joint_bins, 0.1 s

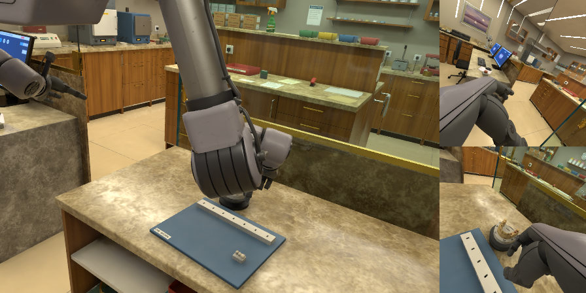R joints -12 22 96 34 -51 -3, 389 -361 95, -10 17 -98, 99 6 -9, 9, tips 15 29 124, 22 64 125, 5 43 74, -11 40 66, -27 38 60. L joints -28 10 132 156 41 -75, 422 217 310, 80 -37 -47, -43 -90 -3, 96, tips 15 12 123, 26 -105 124, 5 -106 125, -16 -106 122, -40 -102 103. Torso joints 727. Base. Camera -429 -424 580, 90 18 -39, 23 -97 9

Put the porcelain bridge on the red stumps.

119 128 132 120 136 145 25 128 128 128 128 128 128 128 128 128 128 128 128 128 128 128 128 128 128 128 128 128 255 128 128 128 128 128 128 128 128 128 128 128 128 128 128 128 128 128 128 128
